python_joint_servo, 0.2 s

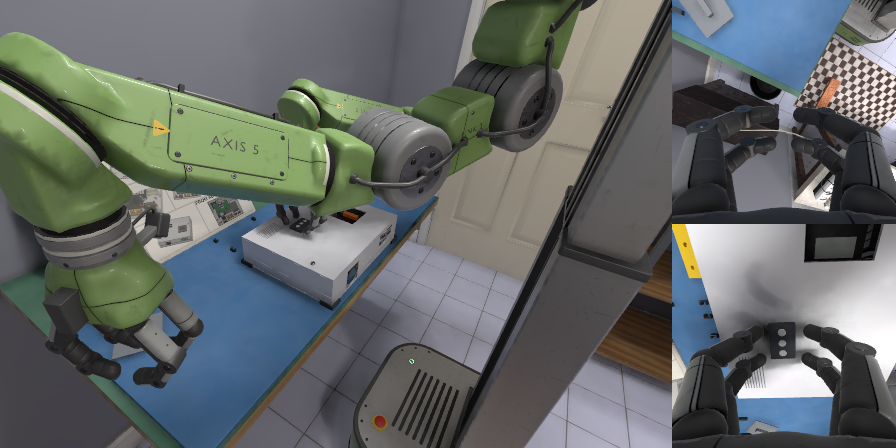R joints -47 17 23 62 134 128 1, 413 168 100, 0 1 -100, -100 -1 0, 43, tips 19 -30 146, 18 29 146, -18 29 146, -18 -30 146. L joints 63 -4 65 49 55 -142 17, 288 601 186, 0 0 -100, -91 -41 0, 16, tips 18 16 130, 18 -16 131, -18 -16 131, -18 16 131. Torso joints 781. Base. Camera 16 686 506, 43 -73 -53, -84 -54 6
right.servo_j([-0.828, 0.296, 0.408, 1.086, 2.347, 2.237, 0.023])
right.gripper.move(0.043)
right.move_thumb(0.019, -0.030, 0.146)
right.move_index(0.018, 0.029, 0.146)
right.move_middle(-0.018, 0.029, 0.146)
right.move_ring(-0.018, -0.030, 0.146)
left.servo_j([1.097, -0.072, 1.137, 0.853, 0.966, -2.477, 0.297])
left.gripper.move(0.016)
left.move_thumb(0.018, 0.016, 0.130)
left.move_index(0.018, -0.016, 0.131)
left.move_middle(-0.018, -0.016, 0.131)
left.move_ring(-0.018, 0.016, 0.131)
torso.move(0.781)
base.move(0.000, 0.000, 0.000)

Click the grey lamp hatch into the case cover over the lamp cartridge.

right.servo_j([-0.828, 0.290, 0.431, 1.091, 2.324, 2.272, 0.001])
right.gripper.move(0.042)
right.move_thumb(0.019, -0.029, 0.146)
right.move_index(0.018, 0.029, 0.147)
